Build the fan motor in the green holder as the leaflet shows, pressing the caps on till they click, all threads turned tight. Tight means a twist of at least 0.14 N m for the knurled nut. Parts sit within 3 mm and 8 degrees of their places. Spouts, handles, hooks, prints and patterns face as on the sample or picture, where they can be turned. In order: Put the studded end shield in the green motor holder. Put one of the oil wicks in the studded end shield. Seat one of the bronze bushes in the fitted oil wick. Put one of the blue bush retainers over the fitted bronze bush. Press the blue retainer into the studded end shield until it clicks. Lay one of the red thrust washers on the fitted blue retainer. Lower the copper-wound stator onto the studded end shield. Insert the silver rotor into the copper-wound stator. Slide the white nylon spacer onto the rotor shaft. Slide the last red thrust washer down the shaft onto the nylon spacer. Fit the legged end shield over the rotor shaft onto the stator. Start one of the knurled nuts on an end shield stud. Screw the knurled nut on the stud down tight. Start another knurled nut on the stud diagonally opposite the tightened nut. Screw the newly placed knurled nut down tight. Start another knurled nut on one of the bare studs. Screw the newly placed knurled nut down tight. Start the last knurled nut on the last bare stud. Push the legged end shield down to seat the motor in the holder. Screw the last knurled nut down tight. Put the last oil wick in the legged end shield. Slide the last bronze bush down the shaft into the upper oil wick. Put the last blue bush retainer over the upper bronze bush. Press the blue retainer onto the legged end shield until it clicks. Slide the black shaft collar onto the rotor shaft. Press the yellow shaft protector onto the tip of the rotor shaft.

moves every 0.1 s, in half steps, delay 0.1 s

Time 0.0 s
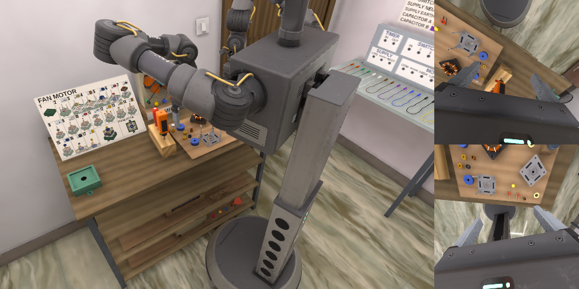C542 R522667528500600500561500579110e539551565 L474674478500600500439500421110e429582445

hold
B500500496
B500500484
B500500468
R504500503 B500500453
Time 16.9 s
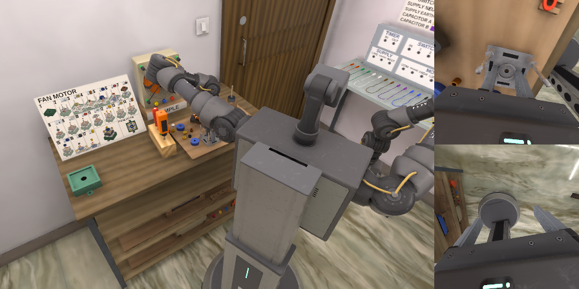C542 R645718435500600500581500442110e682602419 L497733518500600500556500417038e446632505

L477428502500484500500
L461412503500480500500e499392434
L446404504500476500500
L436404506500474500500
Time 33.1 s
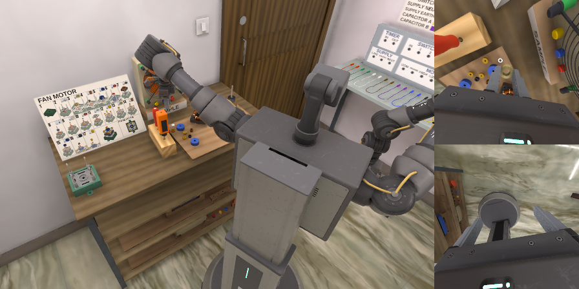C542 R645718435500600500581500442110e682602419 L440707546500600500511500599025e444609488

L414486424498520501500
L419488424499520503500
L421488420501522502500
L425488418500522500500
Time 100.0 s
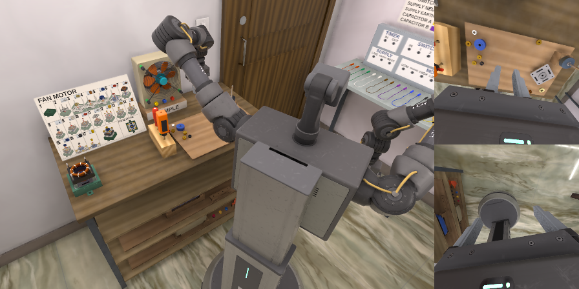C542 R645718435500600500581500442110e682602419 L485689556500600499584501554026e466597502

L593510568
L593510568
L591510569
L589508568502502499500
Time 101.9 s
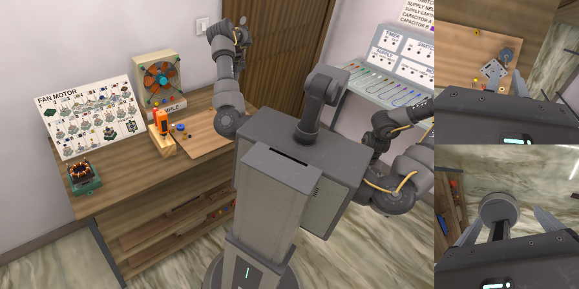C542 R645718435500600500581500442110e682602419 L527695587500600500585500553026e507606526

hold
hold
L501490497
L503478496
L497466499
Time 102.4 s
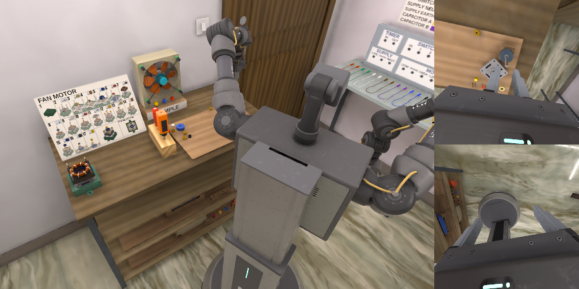C542 R645718435500600500581500442110e682602419 L527693587500600500585500553026e507605526

L488466503
L482484509
L482508513
L491530509
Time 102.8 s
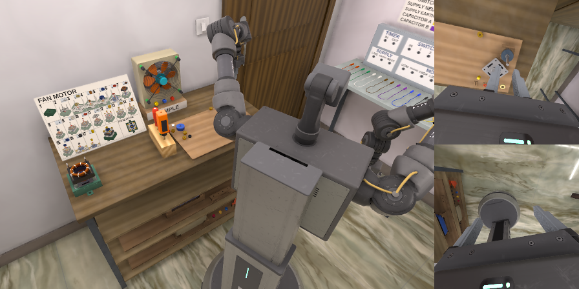C542 R645718435500600500581500442110e682602419 L524690589500600500585500553026e507604525

L504538500
L511534495
L510520493
L507508497
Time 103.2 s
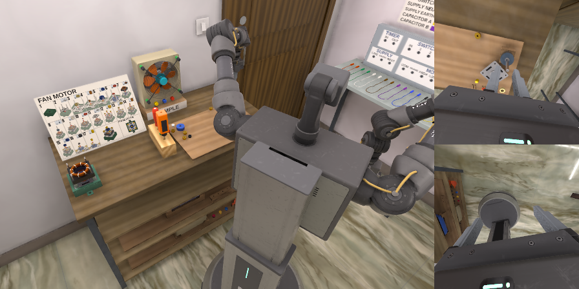C542 R645718435500600500581500442110e682602419 L525696589500600500585500553026e507607527

L502502499
hold
hold
hold
L500508500
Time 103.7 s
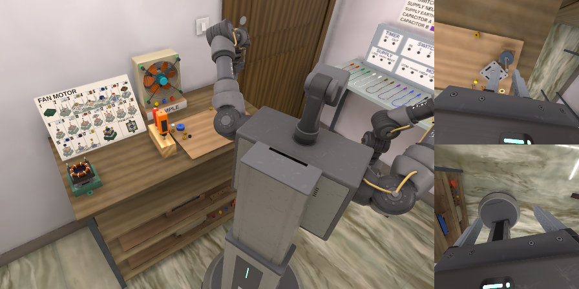C542 R645718435500600500581500442110e682602419 L525697588500600500585500553026e507607527

L502520499
L502542499
L500556500
L500560500
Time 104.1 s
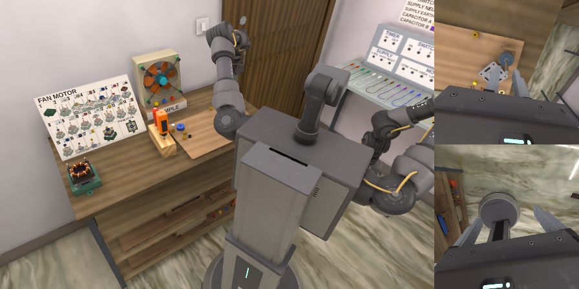C542 R645718435500600500581500442110e682602419 L525701588500600500585500553026e507610528

L500554500
L499542498
L501530497
L500520500
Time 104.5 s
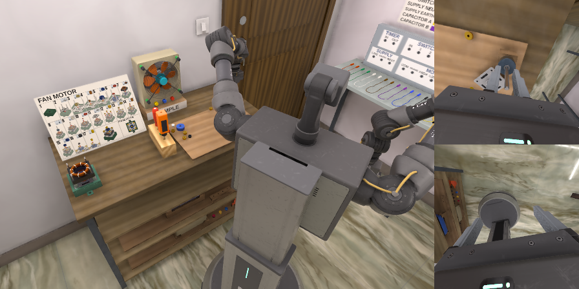C542 R645718435500600500581500442110e682602419 L525713588500600500585500553026e506617531

L500512500
L500506500
hold
hold
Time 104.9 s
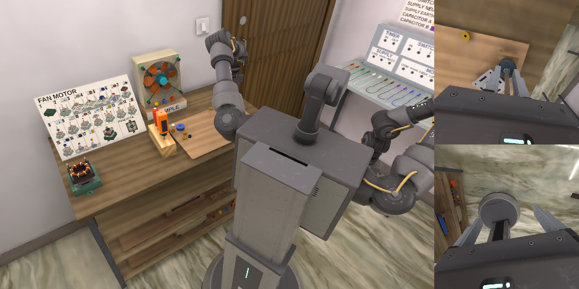C542 R645718435500600500581500442110e682602419 L525716588500600500585500553026e506618532

L500498500500500500474
hold
hold
hold
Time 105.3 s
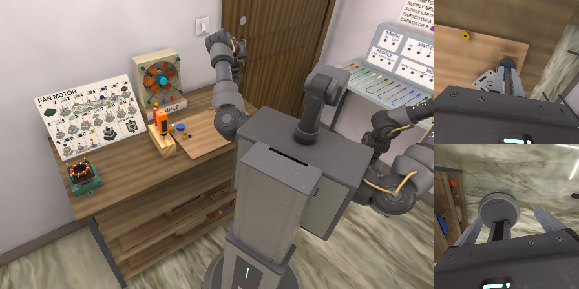C542 R645718435500600500581500442110e682602419 L525716588500600500585500553008e506618532

hold
hold
L500488500
L500474500
L500452500
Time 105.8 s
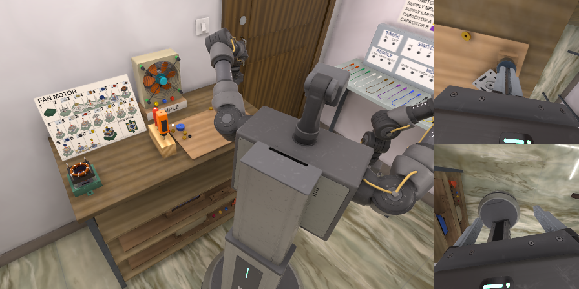C542 R645718435500600500581500442110e682602419 L525714588500600500585500553008e506616531

L499436498
L492436493
L480448485
L456460473
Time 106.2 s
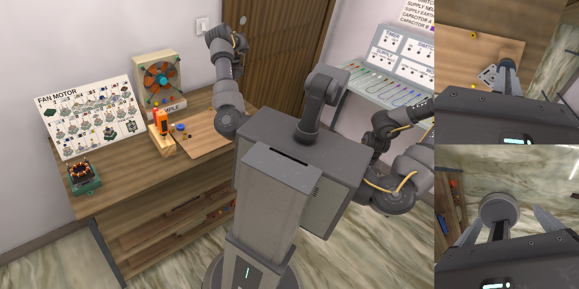C542 R645718435500600500581500442110e682602419 L524702587500600500585500553008e504609528

L435464462
L419464452
L410462446
L405462441
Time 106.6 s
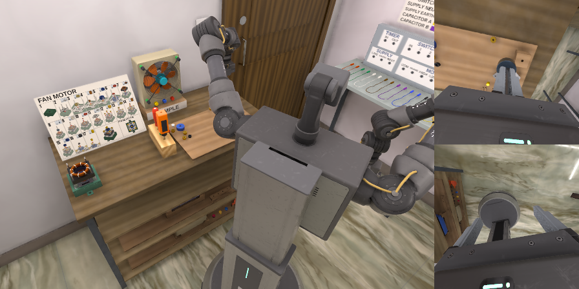C542 R645718435500600500581500442110e682602419 L510696580500600500585500553008e494604522

L403464442
L403466442
L403468442
L403470442
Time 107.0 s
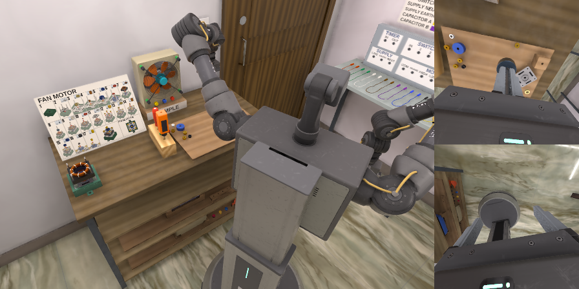C542 R645718435500600500581500442110e683602419 L488688567500600500585500553008e472597507

L402472441
L402472441
L402472441
L402472439
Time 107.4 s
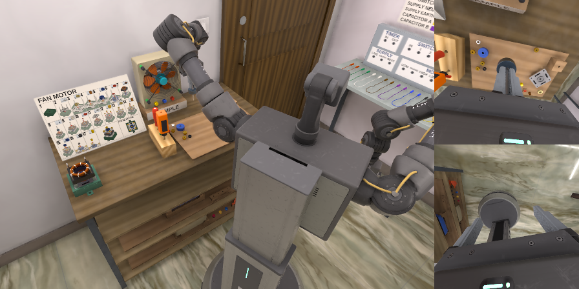C542 R645718435500600500581500442110e683602419 L468683554501600500585499553008e460595493

L404474440
L402476439
L402478439
L402478436
